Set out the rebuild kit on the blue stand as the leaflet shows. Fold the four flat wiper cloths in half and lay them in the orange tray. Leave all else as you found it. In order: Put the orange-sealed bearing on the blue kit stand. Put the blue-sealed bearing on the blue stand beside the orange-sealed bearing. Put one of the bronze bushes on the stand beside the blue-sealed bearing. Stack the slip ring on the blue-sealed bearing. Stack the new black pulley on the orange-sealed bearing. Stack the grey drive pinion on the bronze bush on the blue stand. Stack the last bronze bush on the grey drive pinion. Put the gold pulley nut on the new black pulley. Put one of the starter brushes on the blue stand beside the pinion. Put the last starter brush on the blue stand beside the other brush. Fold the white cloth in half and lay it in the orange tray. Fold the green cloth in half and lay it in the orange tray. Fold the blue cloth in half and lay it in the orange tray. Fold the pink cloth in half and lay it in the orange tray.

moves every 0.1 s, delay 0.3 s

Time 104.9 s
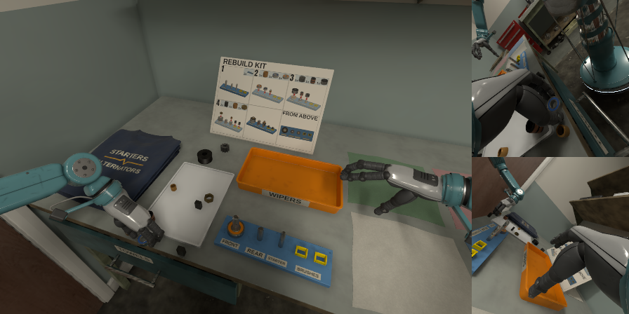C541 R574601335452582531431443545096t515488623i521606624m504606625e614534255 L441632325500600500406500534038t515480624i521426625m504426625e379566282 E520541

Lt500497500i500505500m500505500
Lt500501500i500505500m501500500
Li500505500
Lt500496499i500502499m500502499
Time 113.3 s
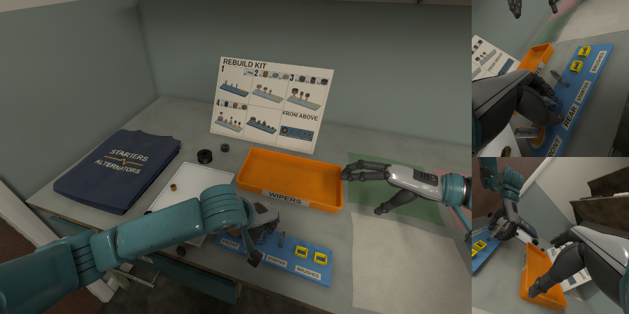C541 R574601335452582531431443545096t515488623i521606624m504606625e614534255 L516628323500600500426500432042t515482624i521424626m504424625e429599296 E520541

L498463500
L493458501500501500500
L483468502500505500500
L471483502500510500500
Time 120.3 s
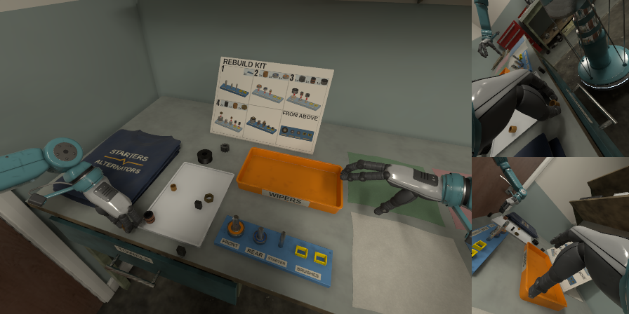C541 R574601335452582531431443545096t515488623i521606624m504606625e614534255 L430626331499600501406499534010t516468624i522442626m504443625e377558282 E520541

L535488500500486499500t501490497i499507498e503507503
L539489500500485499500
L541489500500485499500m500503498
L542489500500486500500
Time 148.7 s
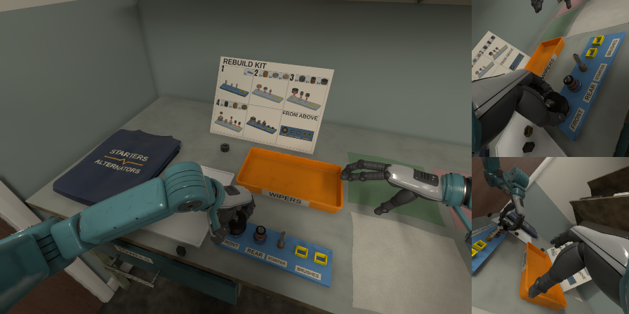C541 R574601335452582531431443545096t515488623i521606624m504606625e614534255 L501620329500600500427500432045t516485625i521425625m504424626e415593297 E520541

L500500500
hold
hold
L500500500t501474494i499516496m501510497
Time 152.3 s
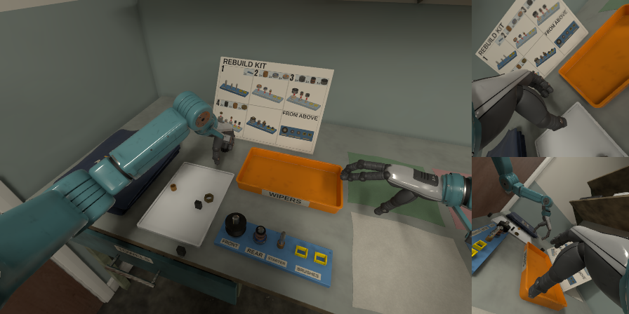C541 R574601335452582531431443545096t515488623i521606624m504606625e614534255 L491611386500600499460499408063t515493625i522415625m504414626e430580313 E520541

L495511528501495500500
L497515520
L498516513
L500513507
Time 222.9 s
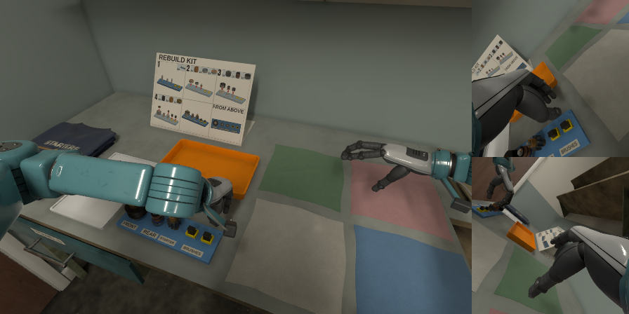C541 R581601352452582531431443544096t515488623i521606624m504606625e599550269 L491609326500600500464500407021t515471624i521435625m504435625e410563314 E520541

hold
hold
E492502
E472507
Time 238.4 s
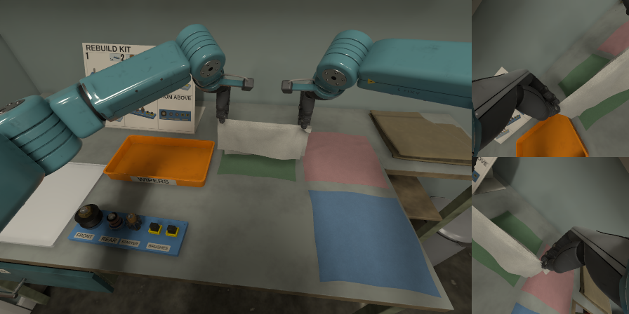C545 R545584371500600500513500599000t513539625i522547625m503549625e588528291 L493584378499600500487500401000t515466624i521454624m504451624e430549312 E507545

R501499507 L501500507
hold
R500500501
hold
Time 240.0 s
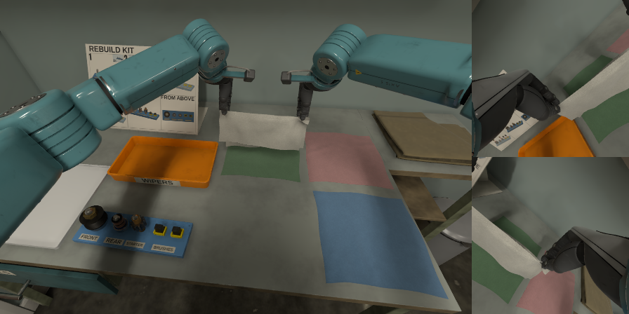C544 R545584379500600500513500599000t513539625i522547625m503549625e582530293 L493584386499600501488500401000t515466624i521454624m504451624e436547313 E507545

B508562501
B509563501
B508562500
R501500500 B508559500
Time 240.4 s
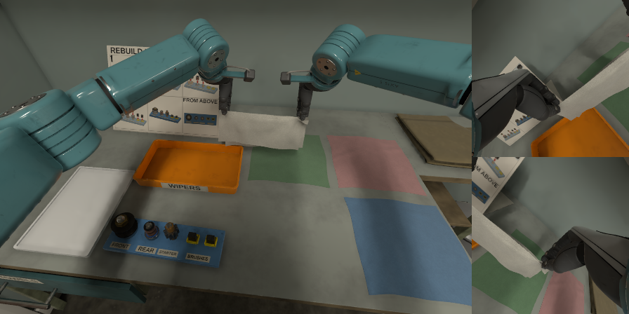C545 R545584379500600500513500599000t513539625i522547625m503549625e582530293 L494584386499600500488500401000t515466624i521454624m504451624e437547312 E507545

B507554501
B506546501
B505537501
B504527500
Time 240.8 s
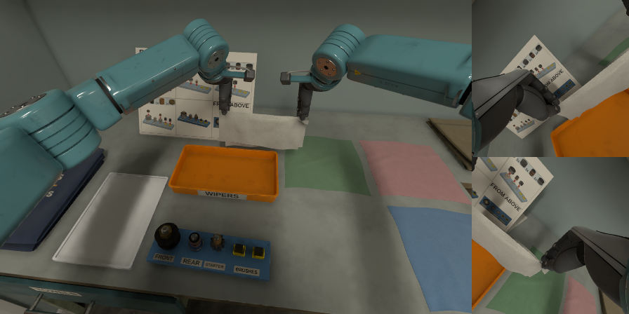C545 R546584379501600500513500599000t513539625i522547625m503549625e582530293 L494584386500600500488500401000t515466624i521454624m504451624e437547312 E507545

B502516500
hold
hold
hold
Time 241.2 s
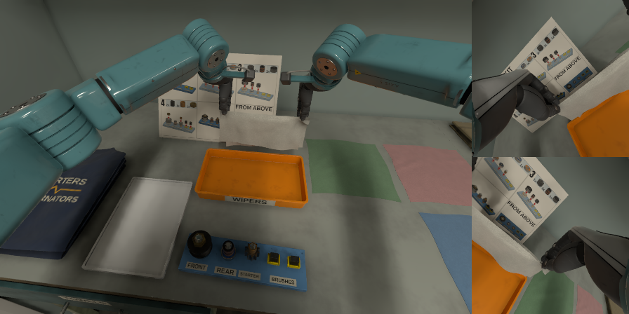C545 R546584379501600500513500599000t513539625i522547625m503549625e582530293 L494584386500600500487500401000t515466624i521454624m504451624e436547313 E507545

hold
hold
hold
hold
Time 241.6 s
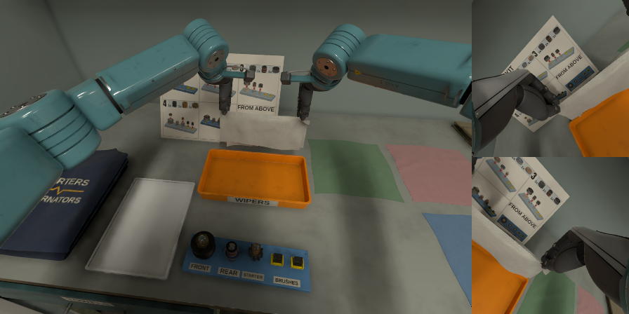C545 R546584379500600500514500599000t513539625i522547625m503549625e582530293 L494584386500600500487500401000t515466624i521454624m504451624e437547313 E507545

hold
hold
hold
hold
hold
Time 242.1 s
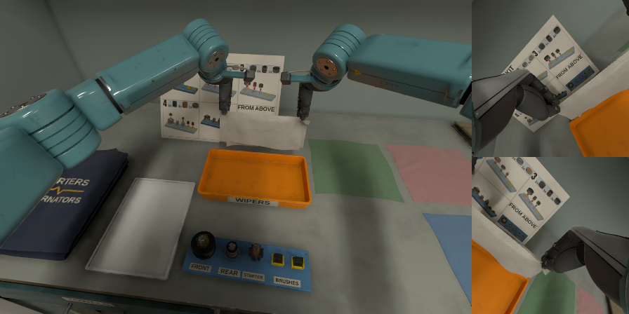C545 R546584379500600500513500599000t513539625i522547625m503549625e582530293 L494584386500600500488500401000t515466624i521454624m504451624e437547312 E507545

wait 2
R500502500 L500502500
R499504500 L499505500
R498509500 L498509500
R497513500 L497512500
R496518499 L496517499
R496521498500499501500 L495521499
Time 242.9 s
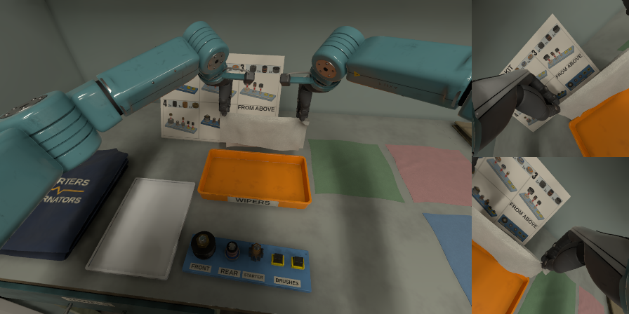C545 R545585379500600500513500599000t513539625i522547625m503549625e582530293 L493585386500600500487500401000t515466624i521454624m504451624e437548312 E507545

R496523496 L495523497
R498523494 L497523494
R498521492 L498522491
R498520489 L498521489
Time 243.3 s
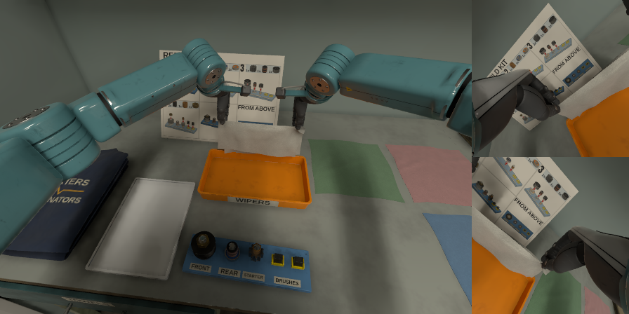C545 R544593378500600500513500599000t513539625i522547625m503549625e582534294 L492593385500600500488500401000t515466624i521454624m504451624e435552312 E507545

R498519486 L498519487
R498517484 L498517484
R498516482 L497516482
R498515481 L498515482499501500500e487507495
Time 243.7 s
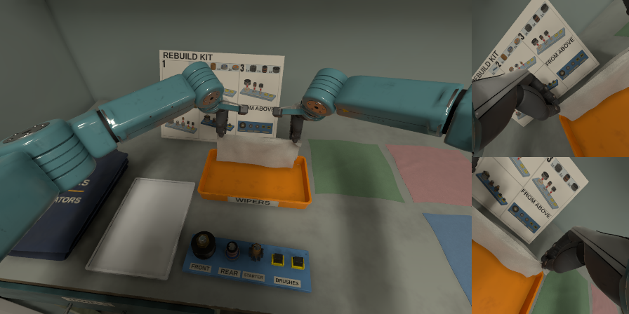C545 R543602375500600500513500599000t513539625i522547625m503549625e583537293 L491602381500600501488500401000t515466624i521454624m504451624e432557310 E507545

R498515482 L498515482e488506495
R498515482 L498514482
R498515482 L497515481
R498515481 L497515482
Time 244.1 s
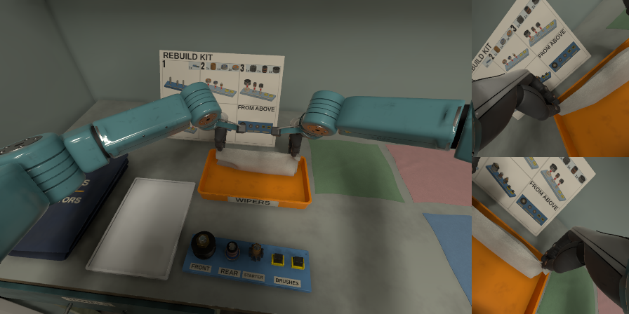C545 R542609367500600501513499599000t513539625i522547625m503549625e588539292 L490609374500600500487500401000t515466624i521454624m504451624e427562308 E507545

R498515481 L498515482
R498514482 L498515482
R498514482 L498516481
R498515482 L498515482
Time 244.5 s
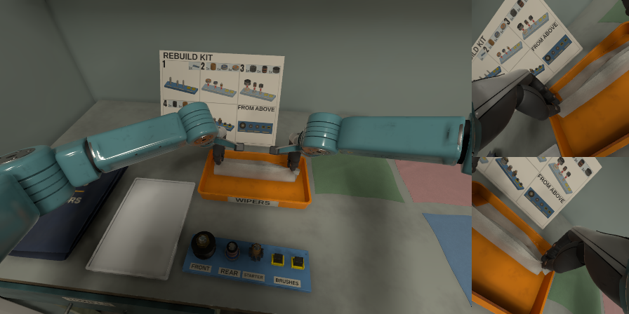C545 R541616359500600501513500599000t513539625i522547625m503549625e591542291 L489615366500600500487500401000t515466624i521454624m504451624e422566306 E507545

R498515484 L498514484
R498513487 L498512486
R499510489 L498510489
R499508491 L499508492
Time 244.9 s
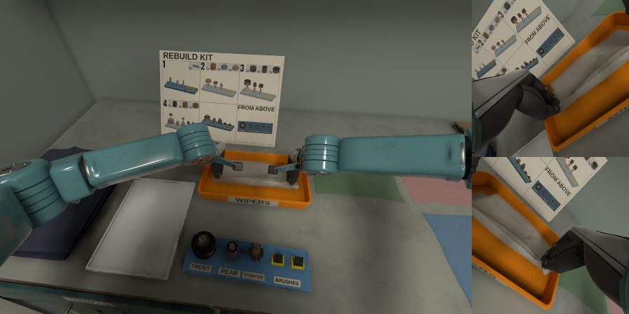C545 R540622352500600501513500599000t513539625i522548625m503549625e593545289 L488622359500600500487500401000t515466624i521454624m504451624e418570303 E507545

R499505494 L499506494
R499503497 L499504497
R500502499
hold
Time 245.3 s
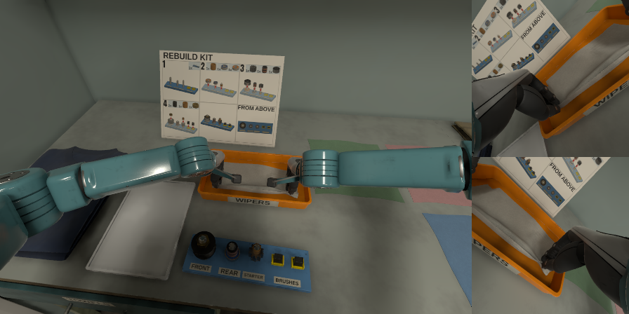C545 R539626347500600501513500599000t513539625i522548625m503549625e594547288 L487626354500600500487500401000t515466624i521454624m504451624e416573301 E507545

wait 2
Rt503511497i499497499m501499499 Lt501493498i499503498m500498500
Rt502502499i499505501m501506500 Lt500499499i500494501m500492501
Rt502492499i500515502m500514500 Lt500505501i500483502m500485502
Rt502488499i500518501m500514499 Lt500507501i500484501m500484502
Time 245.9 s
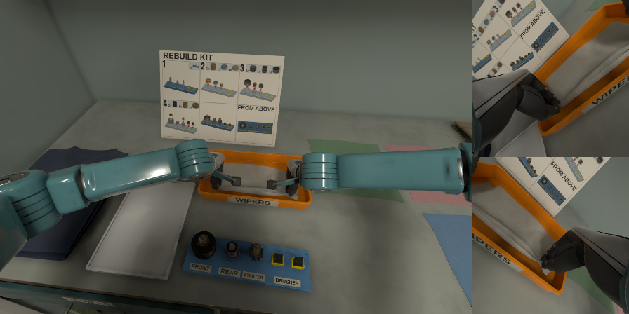C545 R539626347500600500513500599000t513539625i522548625m503549625e594548288 L487626354500600500487500401000t515466624i521454624m504451624e416574300 E507545

Rt501488500i500515500m500512500 Lt500507501i500483500
Rt500493500i500508498 Lt500504500i500490499
Ri500503499 Li500495500
hold
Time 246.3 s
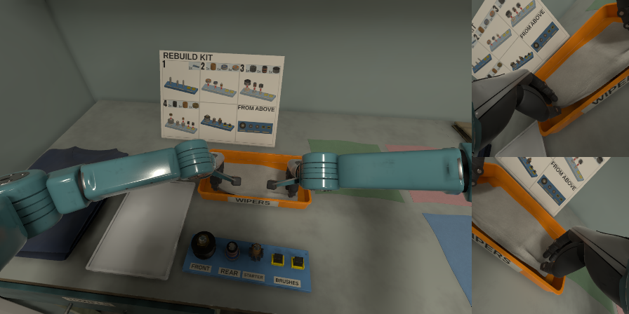C545 R539626347500600500513500599017t515531624i522562626m504563625e594548288 L487626354500600500487500401017t515471625i521441626m504436625e416573300 E507545

L500500499
Le499497502
hold
hold
hold
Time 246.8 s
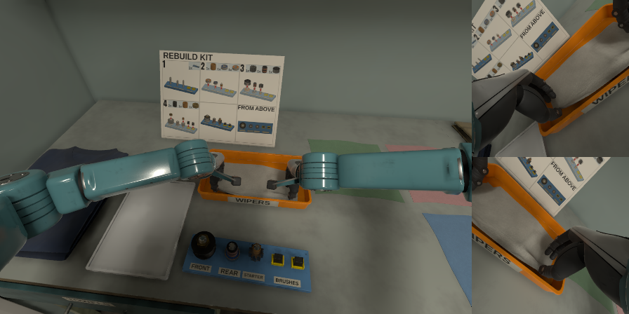C545 R539626347500600500513500599026t515527624i521567625m504567625e594548288 L487626354500600500487500401025t515473624i521433625m504433626e416573300 E507545

R500497499 L500497500
R500494500 L500494501
R500488500 L501488501
R500483501 L501483502
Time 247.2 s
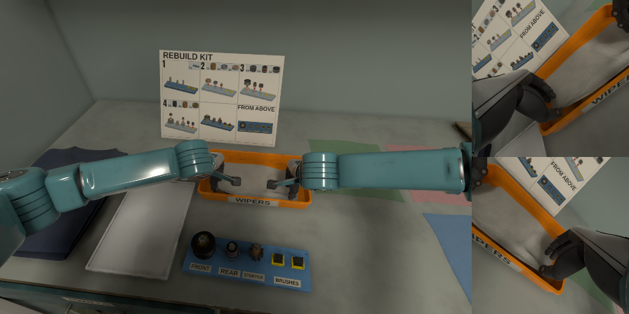C545 R539626347500600500513500599026t515527624i521567625m504567625e594548288 L487626353500600500487500401025t515473624i521433625m504433626e416572301 E507545

R501477505 L501477505501499500500
R501474509499501499500 L501474509
R502475513 L502476512
R502479513500500500500 L502479513
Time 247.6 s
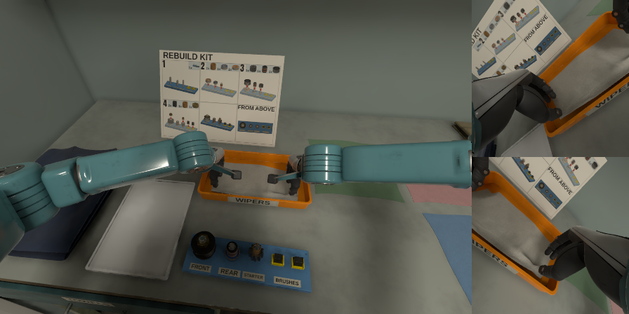C545 R539620347500600500513500599026t515527624i521567625m504567625e595545288 L487620354500600500487500401025t515473624i521433625m504433626e416571302 E507545

R501484511 L501484511
R501487509 L501487509500500499500
R500491506 L501492506
R500495504 L501495504
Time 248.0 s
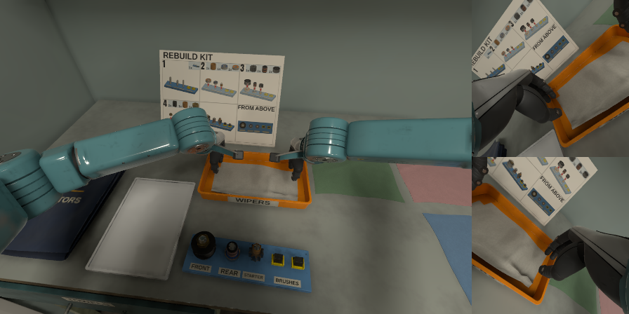C545 R540612351500600500513500599026t515527624i521567625m504567625e595539288 L488612358500600501488501401025t515473624i521433625m504433626e417566304 E507545

R500498502 L500497502
R500499501
hold
hold
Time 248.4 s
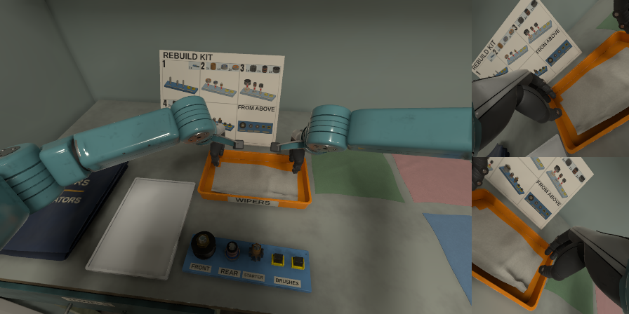C545 R540607354500600500513500599026t515527624i521567625m504567625e594537289 L488607361500600500488501401025t515473624i521433625m504433626e418565305 E507545

B500499500
B500493500
B500483500
L502500500 B501471500
B501461499
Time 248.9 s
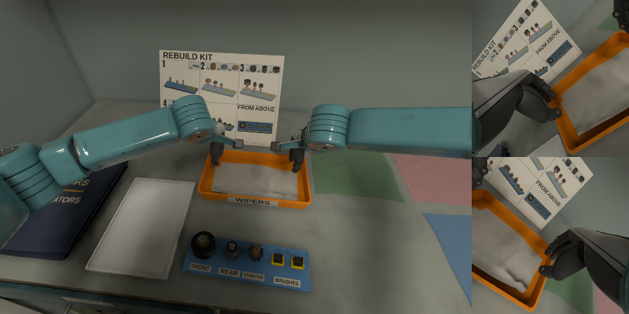C545 R540607355500600500513500599026t515527624i521567625m504567625e594537289 L488607361501600501488501401025t515473624i521433625m504433626e418564305 E507545

B501452499
B501444499
B502439500
B502436500
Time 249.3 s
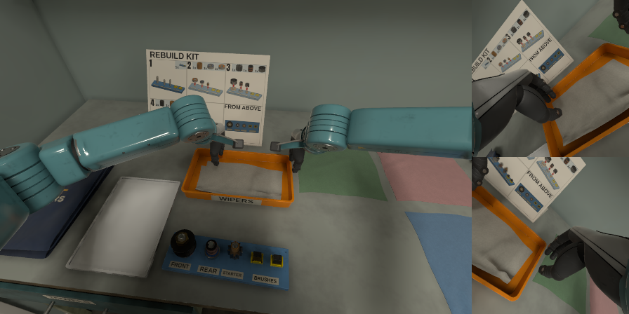C545 R540607354500600500513500599026t515527624i521567625m504567625e592537289 L488607361501600500487501401025t515473624i521433625m504433626e416564305 E507545

B502436499
B501439499
B501443499
B501449500
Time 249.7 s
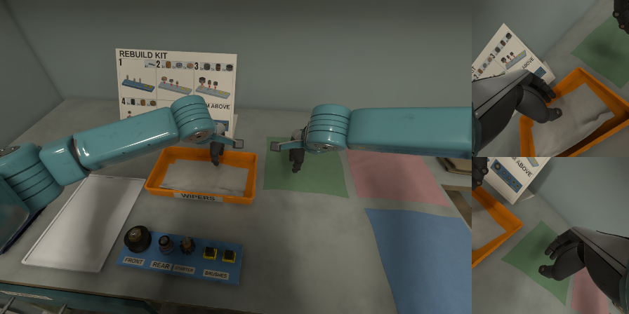C545 R540607355500600500513500599026t515527624i521567625m504567625e591537289 L488607361501600501488501401025t515473624i521433625m504433626e415564305 E507545

B501457500
B501467499
B501478499
B500489500
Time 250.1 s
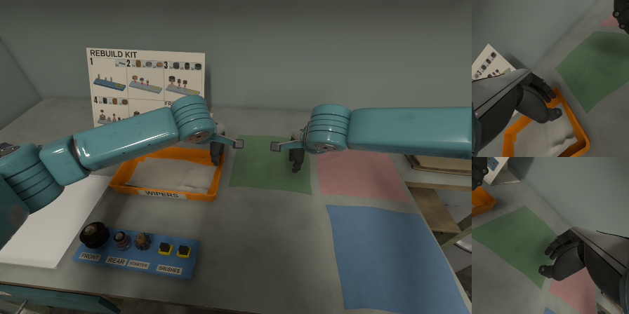C545 R540607355500600500513500599026t515527624i521567625m504567625e594537289 L488607362500600501488501401025t515473624i521433625m504433626e418564305 E507545

hold
hold
hold
hold
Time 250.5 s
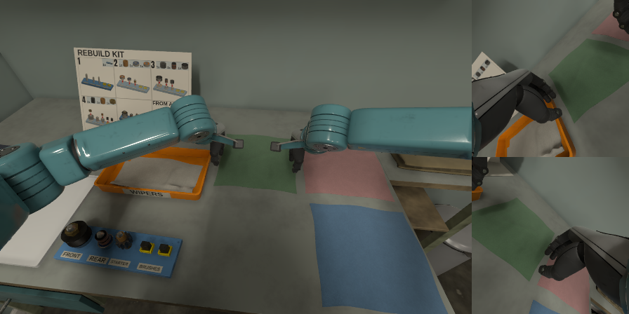C545 R540607355500600500513500599026t515527624i521567625m504567625e594537289 L488607361500600501488501401025t515473624i521433625m504433626e418564305 E507545

hold
hold
R500501503t500499500i500501500m500501500 L500501503
R501502506t500493500i500507500m500507500 L501502506t500506500i500494500m500494500
